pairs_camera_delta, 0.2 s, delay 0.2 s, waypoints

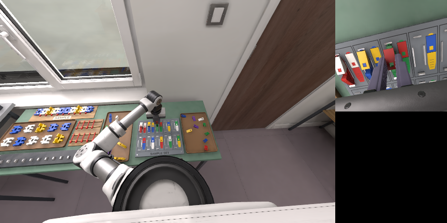R -70 69 791, -1 60 80, 100 -4 5, 16. Base. Camera 719, 0 -61 -79

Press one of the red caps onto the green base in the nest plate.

position x=+0 y=+8 z=+11 rotation rx=+0.1 ry=+0.1 rz=+0.2 grip=-16 | base forward=-1 left=+0 turn_left=+0.0
